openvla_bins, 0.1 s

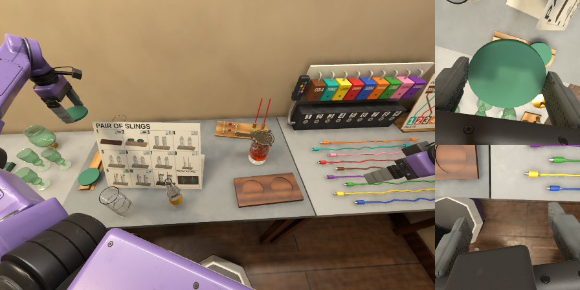R 472 81 473, -7 41 91, 97 -20 16, 94. L -541 -127 635, -1 63 78, 17 77 -62, 88. Base. Head 20 51. Camera 1537, 0 -63 -78

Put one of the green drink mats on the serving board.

128 128 128 128 128 128 255 149 126 125 129 133 135 211 128 128 128 128 128
